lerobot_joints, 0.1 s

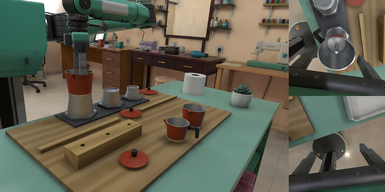R joints 108 52 -80 133 -65 100 -97, 381 -197 267, 1 0 -100, 0 -100 0, 110. L joints 107 47 -93 128 -76 90 -26, 429 169 196, 0 0 -100, 96 -28 0, 105. Torso joints 594. Base. Camera 1099 -144 337, -69 65 -31, 67 74 6
{"right_j1.pos": 108.4, "right_j2.pos": 52.4, "right_j3.pos": -79.8, "right_j4.pos": 132.5, "right_j5.pos": -65.2, "right_j6.pos": 100.2, "right_j7.pos": -96.7, "right_grip.pos": 100, "left_j1.pos": 106.7, "left_j2.pos": 47.3, "left_j3.pos": -93.0, "left_j4.pos": 127.9, "left_j5.pos": -75.5, "left_j6.pos": 90.5, "left_j7.pos": -25.8, "left_grip.pos": 95, "t1.pos": 593.6, "forward.pos": 0.0, "left.pos": 0.0, "turn_left.pos": 0.0}

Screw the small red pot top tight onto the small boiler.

{"right_j1.pos": 108.3, "right_j2.pos": 52.4, "right_j3.pos": -79.8, "right_j4.pos": 132.5, "right_j5.pos": -65.3, "right_j6.pos": 100.1, "right_j7.pos": -96.7, "right_grip.pos": 100, "left_j1.pos": 107.9, "left_j2.pos": 47.8, "left_j3.pos": -93.1, "left_j4.pos": 124.3, "left_j5.pos": -74.4, "left_j6.pos": 91.7, "left_j7.pos": -23.8, "left_grip.pos": 95, "t1.pos": 593.9, "forward.pos": 0.0, "left.pos": 0.0, "turn_left.pos": 0.0}
